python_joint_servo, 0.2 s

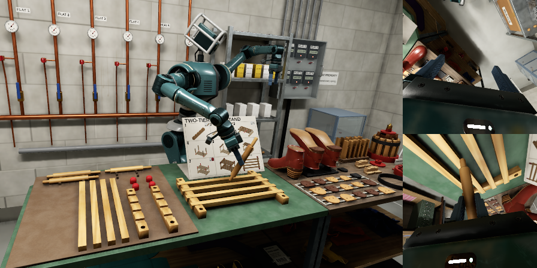R joints 96 71 -114 76 -64 47 141, 542 -465 158, 42 27 -86, -53 85 1, 24. L joints -18 126 35 103 126 -93 31, 390 335 417, 0 0 -100, 0 100 0, 110. Torso joints 447. Base. Camera 935 -1474 578, -48 83 -28, 85 52 7
right.servo_j([1.675, 1.247, -1.996, 1.326, -1.109, 0.824, 2.457])
right.gripper.move(0.024)
left.servo_j([-0.313, 2.197, 0.603, 1.805, 2.196, -1.620, 0.539])
left.gripper.move(0.110)
torso.move(0.447)
base.move(0.000, 0.000, 0.000)

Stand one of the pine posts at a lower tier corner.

right.servo_j([1.578, 1.134, -1.925, 1.203, -0.992, 0.687, 2.415])
right.gripper.move(0.000)
left.servo_j([-0.313, 2.197, 0.604, 1.804, 2.197, -1.621, 0.539])
